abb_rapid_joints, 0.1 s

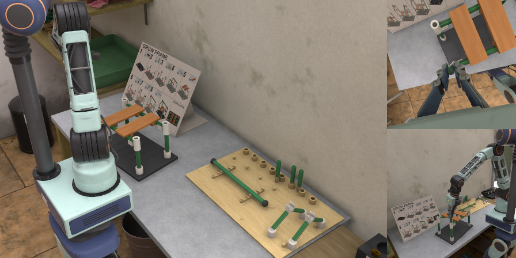R joints -66 17 10 110 -25 52 91, 225 424 1088, 29 0 -96, 0 -100 0, 15. Torso joints 425. Base. Camera -367 -1116 2012, 47 68 -56, 82 -57 -1
MoveAbsJ [-66.2,16.7,10.3,109.7,-24.8,52.2,90.9], vmax, fine, tool0;
g_MoveTo 15.1;
Set_torso [424.9];
Set_base [0.0,0.0,0.0];

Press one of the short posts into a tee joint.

MoveAbsJ [-66.4,17.0,10.3,109.6,-24.9,52.5,91.0], vmax, fine, tool0;
g_MoveTo 0.0;
Set_base [-0.1,-0.1,0.0];
